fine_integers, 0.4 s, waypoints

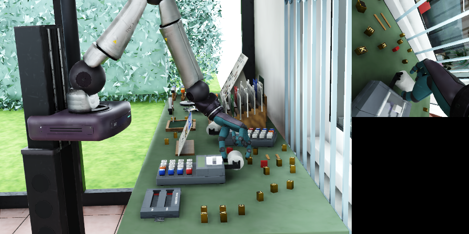R 520 61 72, 8 -39 -92, 98 21 0, 39, tips 15 10 124, 15 83 126, 7 44 70, -10 41 62, -22 40 56. Base. Camera 708 -1361 501, -25 95 -21, 97 25 -5
51987,6058,7158,17621,21723,-3728,3865,1536,984,12431,1459,8292,12553,655,4407,6978,-975,4075,6234,-2154,3952,5628,0,0,0

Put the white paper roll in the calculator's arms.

50049,5564,13158,17761,21640,-3731,3799,1491,1067,12434,1464,8300,12551,655,4307,7378,-976,4106,6577,-2182,4027,5745,-54,47,1
